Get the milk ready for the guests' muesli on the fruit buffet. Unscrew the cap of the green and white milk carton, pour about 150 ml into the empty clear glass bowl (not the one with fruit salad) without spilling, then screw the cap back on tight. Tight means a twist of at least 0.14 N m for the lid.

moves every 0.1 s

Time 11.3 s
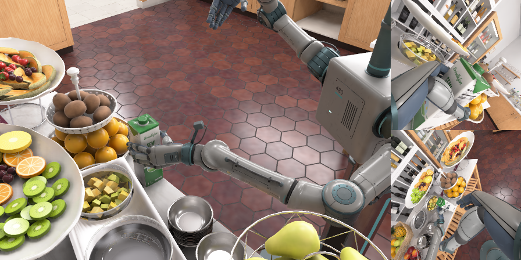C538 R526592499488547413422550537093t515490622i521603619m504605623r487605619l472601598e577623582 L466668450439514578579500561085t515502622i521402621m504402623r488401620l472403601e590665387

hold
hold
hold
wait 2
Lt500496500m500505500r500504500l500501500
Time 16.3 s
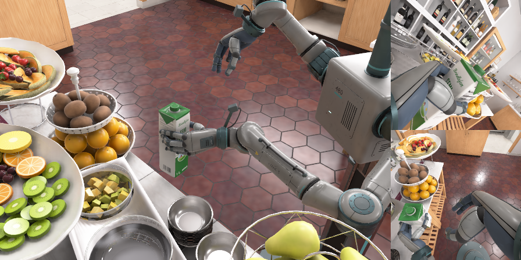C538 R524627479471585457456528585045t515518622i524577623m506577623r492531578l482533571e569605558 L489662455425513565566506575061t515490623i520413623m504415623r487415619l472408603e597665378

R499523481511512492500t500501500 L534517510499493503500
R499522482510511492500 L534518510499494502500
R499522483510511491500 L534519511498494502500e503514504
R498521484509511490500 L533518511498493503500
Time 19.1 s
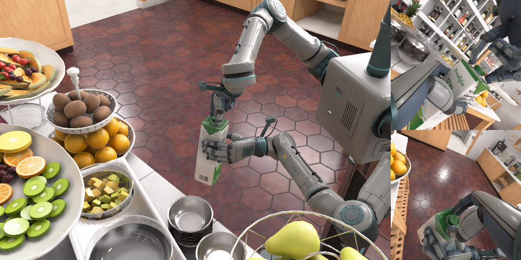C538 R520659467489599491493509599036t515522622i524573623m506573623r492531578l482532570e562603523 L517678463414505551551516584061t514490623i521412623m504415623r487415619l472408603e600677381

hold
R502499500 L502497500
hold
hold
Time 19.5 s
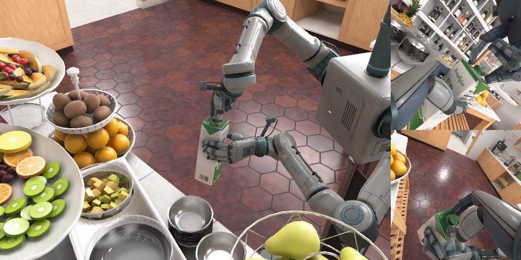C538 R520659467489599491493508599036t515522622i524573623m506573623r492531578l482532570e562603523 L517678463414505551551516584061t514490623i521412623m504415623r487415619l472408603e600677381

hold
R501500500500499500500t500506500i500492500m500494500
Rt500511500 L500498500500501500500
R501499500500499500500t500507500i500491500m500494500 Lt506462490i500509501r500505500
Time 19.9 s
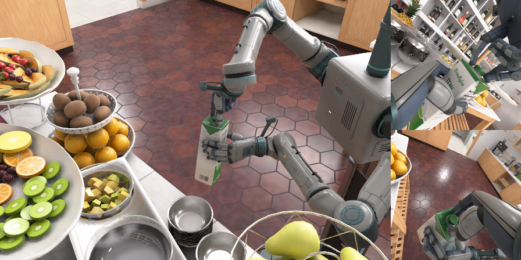C538 R520659467489599491492509599026t515527622i524567623m506569623r492531578l482532570e562603523 L517678463415505552552516584061t514490623i521413623m504415623r487415619l472408603e600676381

R501499500500499500500t500500499m500494500
R501499500500499501500t500506498i499494499m500497499
R501500501500497501500t502520493i498490498m500492497r500499496l501499497 L501498500500501500500
R501500500502487501500t503532487i498485496m500488494l501499496 L501498499499505500500
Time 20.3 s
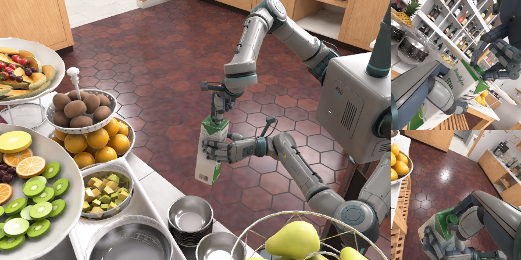C538 R520659467488599490489508599020t515528622i524563623m506564622r492531577l482532570e562602524 L517678463415505552553516584061t515490623i520412623m503415623r487416620l472408603e600676380

R501499500503476502500t504532486i498484496m500487494r500499496l502499496 L501498499499509500500
R501498500503471503500i497483495r500499496l502499496 L501498498499511499500
R501499500503470503500t499528488i497483495m499490496r500499496l502500496 L501498499499511499500
R501499500503470503500t495525490i498484496m499494498r500499496l501499496 L500498499499511499500
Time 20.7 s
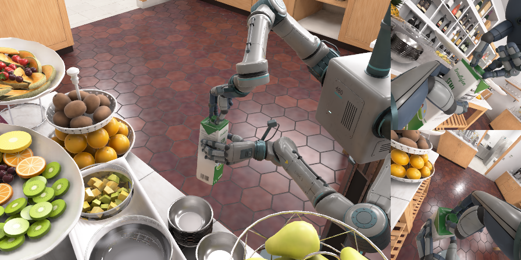C538 R520659466489599491452503588017t524531622i523565623m506560621r492530573l483531564e563601531 L517678463423507564564516575061t516490623i520412623m503415623r487416620l472408603e604672375

R501499500503472502500t490522491m500495498r500499496l501499496 L500499499498511499500
R501499500502482501500t487514495i499488498m501501500r500499496l500499496
R501499500501493501500t486513495i498490498m501503501r500499496 L502498499499503500500
Rt488509497i499492498m501504501r500499496 Lt502463490i501509501r500504500
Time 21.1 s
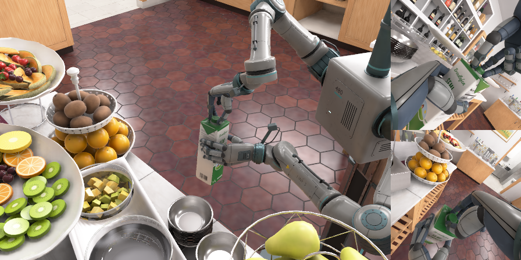C538 R520659466489599491430499572018t521530622i524565623m506562622r492528568l483530559e564601536 L517678463430509571571517569061t516490623i520412623m503415623r487416620l472408603e607670372

Rt491511496i499491498m501500500r500500496l500501499
R501499501500496500500t494510497i499494499r500500498 L500499499500502500500
R501499501502478502500t499503499i499499500m500498499r500500501l500500501e499506520 L499499499499508499500
R501498500505459504500t502500500i499501500 L499498498498515498500
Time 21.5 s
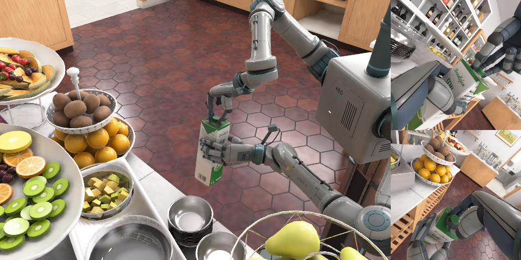C538 R520659466489599490421497561020t519530622i524563623m506565623r492528566l483530558e563602540 L517678463434509574575517565061t514490623i520412623m504415623r486415620l472408603e608669371

R502498500506450505500t501500500 L498498497498518498500
R502498500505447505500i500501500 L498498497498519498500
R502499500505447504500m500498500 L498497498498519498500
R502499500506447504500t495505498i500496499m501500500r499503510l499502512e504535546 L498497498498519498500
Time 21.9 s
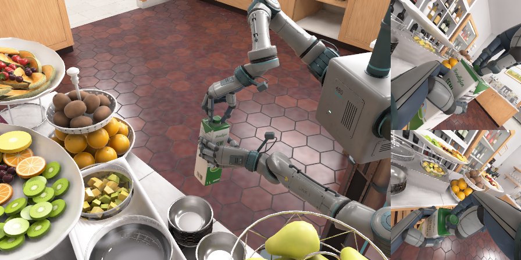C538 R520658466489599491401488490022t521528622i524566623m506564622r492528567l483530559e565611560 L517678463456513589590516541061t514490623i520412623m504415623r486415620l472408603e613664366

R502499500505447505500t495510497i499493498m500499499r499503507l500502510 L498497499498519499500t506463490
R502499500504450505500t497514496i498489498m500496499r499501500l500501503 L498498498498518499500
R501499500502469503500t499516495i498488498m500493498r500499496l502500496 L499498497498511499500
R501499500500489501500t499518493i498486497m500490496r500499496
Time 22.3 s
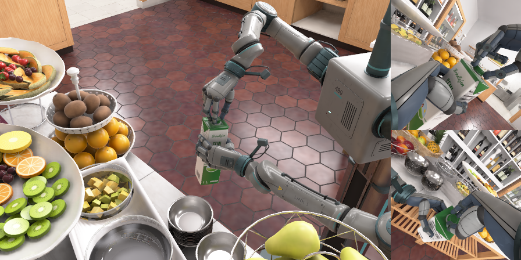C538 R520658466488599491429485432019t520531622i524565623m506565623r492530572l483531564e566622571 L517678463479517596597515519061t514490623i521412623m503415623r486415620l472408603e616668366

Rt498516494i499488497m500491496r500499496l501500496
Rt496513496i499491498m500495498r500499496l501500496
Rt497509498i499494499m500497499l501500498 L500498500
Rt499503499i499498500m500499500r500500501l500500501
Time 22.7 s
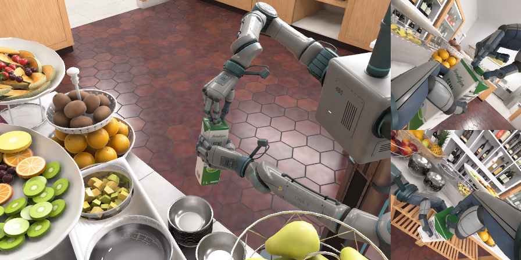C538 R520658466488599490430485430019t521530622i524564623m506564622r492529569l484531560e567623572 L517678463479517596597515519061t514490623i521412623m503415623r486415620l472408603e616668366

R501500500500501500500t500499500i500501500m500501500r500501503
Rt500497500i500503500m500503500l500500502
R502499500500504499500t500495500i500505500m500505500l500500502 L501498499501499500500
R501499501498521497500t497491500i500514500m500510500r500501503l500500504 L502497500501493501500
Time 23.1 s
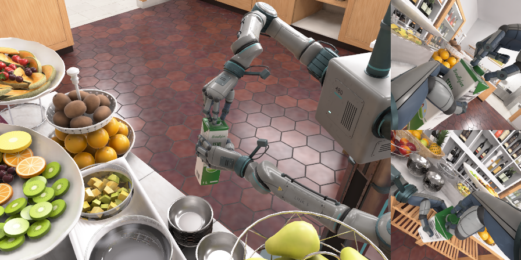C538 R520658466489599490428485432026t521527622i524568624m506568623r492530572l483531562e567622571 L517678462478516596597515519061t514490623i520412623m503415623r486415620l472408603e616668366

R501500501496538496500t496493500i500514499m501510500l500500505 L503497501501486501500t507463490
R501499500495546497500t495496500i499505499m501504500r500501503 L503498501502483502500
R500499500495548497500i500497499r499501503e493472464 L504500501502483502500
R500499500495549496500i500495500r499501503l500501503 L503499501501483501500
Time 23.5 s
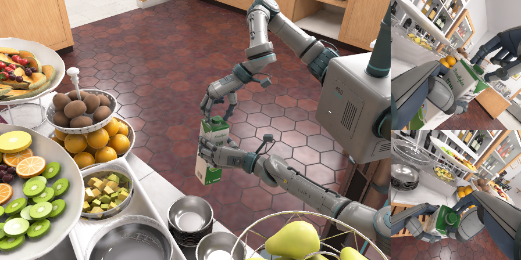C538 R520658466489599490402488488041t516521622i524578623m506575623r492531576l483530566e565612561 L517678463457513589590516541061t515490623i520412623m503415623r486416620l472408603e613663366

R500499500495549496500t499500500 L502499501501483501500e490507508
R500499501496548496500 L503499502501483502500
R501500501496548496500l500501502 L503498502502483502500
R501500500495548496500 L503497503502483502500
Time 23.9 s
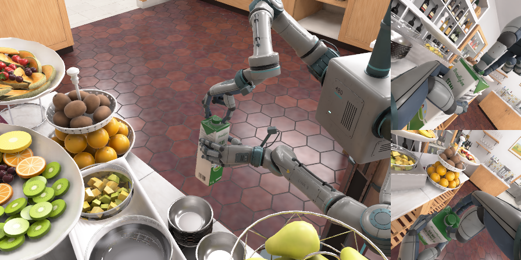C538 R520658467489599490418496557040t516521622i524575623m507575623r491532578l483531569e564603542 L517678462435510575576516563061t516490623i520412623m503415623r486416620l472408603e608666370

R501500500495544496500 L502498503501484502500
R501499500497528497500l500501502 L501498502501490502500t504463490
hold
hold
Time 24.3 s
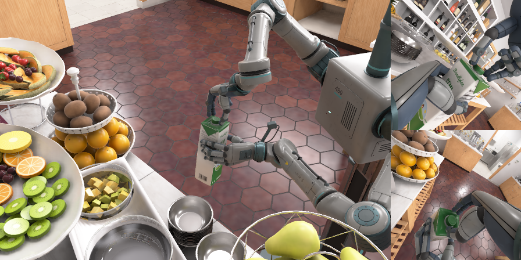C538 R520658466489599490449503586040t516520622i524575623m507575623r491532579l482532570e563601531 L517678463424507565565516574061t515490623i520412623m503415623r486416620l472408603e603670374

hold
Rt499506500i500494500m500494500l500500501
R501500500501499501500t500504499i500495500m500498500
Rt501518495i499491499m499492498r500499496l500500498
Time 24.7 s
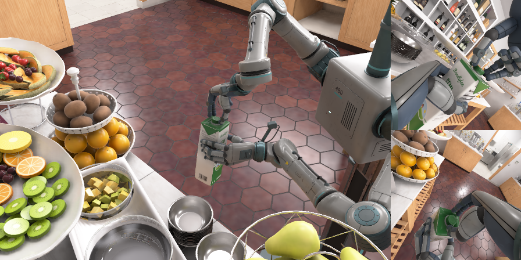C538 R520658467489599491449502586032t515524622i524571623m506571623r491532579l482532570e564601531 L517678463424507565565516574061t515490623i520412623m503415623r486416620l472408603e603670374

R501499500500499500500t500504500i500494500m500495500r500500499l500500501 L501498500499501500500
R501499501500498500500t500497501
R501499501500495500500i500502500m500498501 L501498500500502500500
R500500500502480502500t501509498i499495499m500497499r500499499l501500500 L500498499500507500500
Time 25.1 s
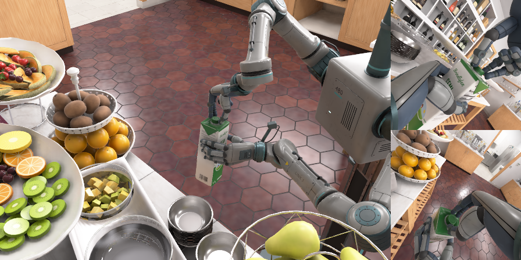C538 R520658467489599491445502584027t515525622i524566623m506566623r491532578l482532570e564601532 L517678463425508566566516573061t514490623i520412623m503415623r486416620l472408603e604669374

R500499500504463504500t502527490i498486496m499489495r500499496l501500497 L500498498498513499500
R502499500505454504500t504539482i497479494m499483492l502499496e499510541 L500497498498517498500
R502498500505452504500t503536482i497478493r500499496l502499496 L500497499498518498500
R501499500505452504500t501533484m500489496r500499496l502500496 L499498499498518499500
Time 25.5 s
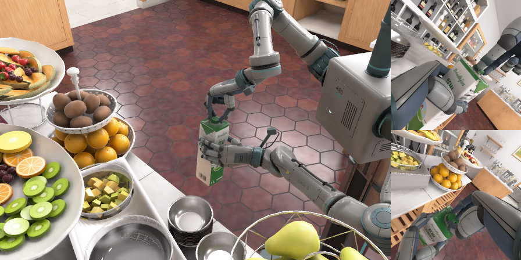C538 R520658466489599491407493536016t522532621i522567623m505559620r491531575l483531566e564604548 L517678463442511581581516556061t516490623i520412623m503415623r486416620l472408603e610664368

R501500499505453504500t495527487i499479494m501494498r500499496l501499496 L499498499498517499500e512496492
R501499499505453504500t491522490i500482496m501498500r500499496l501499496 L499497498497517499500
R502499499504453504500t492517493i499486497m501500500r500499496l501499496 L499497499497517499500
R502499500504453504500t495511496i498489498m500499500r500499496 L499496499498517499500
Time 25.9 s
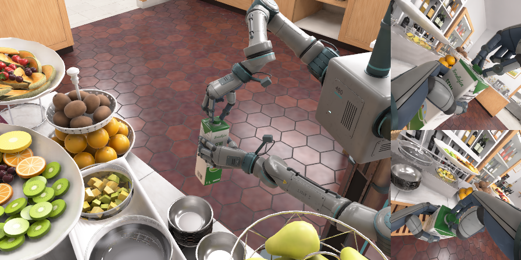C538 R520658466489599491407487466018t514532621i525567623m506564622r491529571l484530561e566615565 L517678463465514592593516533061t514490623i520412623m503415623r486416620l472408603e614663365

R502500501504456504500t500506498i498492498m500498499r500499496l500500498 L498497499498516498500
R501497500502472502500t501503499i499493499m500499500r500499496l500501499 L498499498498510499500
R502493500501490500500t502502500i499494499r500500496
R504485501500498500500t502504499i499491498m500498499 L501498498
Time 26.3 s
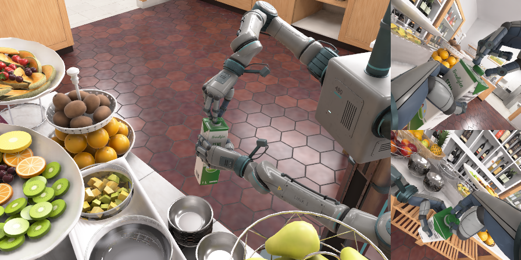C538 R521656466489599491430485430016t513533621i524564623m506564622r492528567l483530558e567621571 L517678463479517596597515518061t513490623i520412623m504415623r486415620l472408603e616668366

R504481502t502498501i500501500m500500501r500501505l500500509
R502487502i501503501l499502512
hold
Ri500501500r500501503
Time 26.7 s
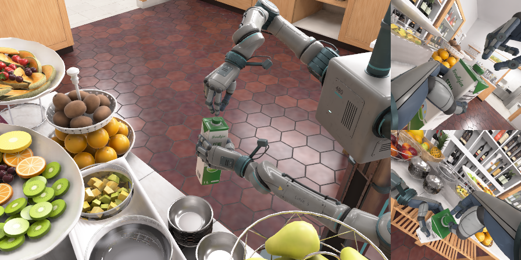C538 R521651467488599490430485430017t515532622i524564623m506564623r492530573l482531567e568620572 L517678463479517596597515518061t514490623i520412623m503415623r486416620l472408603e616668366

Rr500501503
R501499500500504499500t500494501i500506500m500506500r500501503 L501498500500499500500
R501499500498521498500t500490500i500511500m500510499r499501503l501500502e498492492 L502498502501493501500
R501500500496540497500m500508500 L503498501501486502500
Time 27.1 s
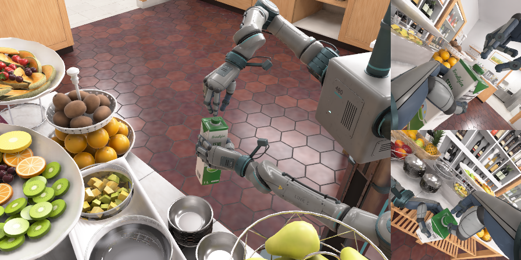C538 R521651467489599491421486440028t515527622i524569624m506569623r492531577l482532570e568618570 L517678463475516596596515523061t514490623i520412623m503415623r486416620l472408603e615666365

R501500500495549496500t500495500i500504500 L504499500501482502500
R500499500495550496500i500501500m500501500 L504499499501482502500
R500500500495551496500 L503499501502482502500
R500501500495551496500r500500499e497473452 L502499502502482502500
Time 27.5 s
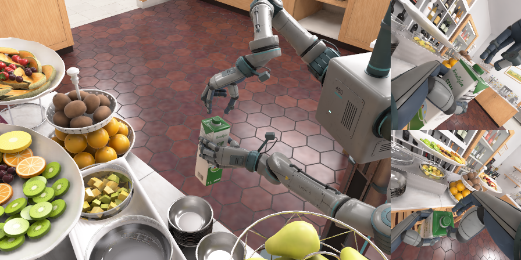C538 R521652467490599490401491509037t515521622i524574623m506573623r491531579l482532571e567605556 L517678462450512586586517548061t514490623i520412623m503415623r486416620l472408603e611662366

R500500500495551496500 L503499503501482502500
R500501501495552496500 L502498503502482502500
R501500500495551496500 L502498502502482502500
R501500500495550496500 L502498502502482502500
